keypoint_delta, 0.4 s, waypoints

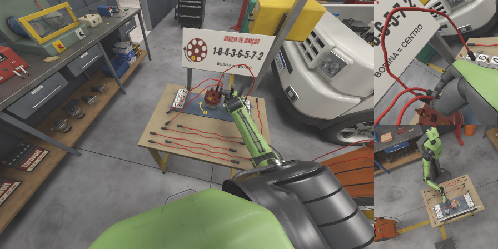R 220 526 606, -50 38 78, 86 28 42, 0, tips 13 39 123, 17 57 124, 6 44 68, -10 40 60. Base. Head -18 56. Camera 698, 0 83 56, 100 0 0

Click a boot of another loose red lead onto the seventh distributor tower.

R501524500497502495496503496t508542473i508461473m500500496r500501497
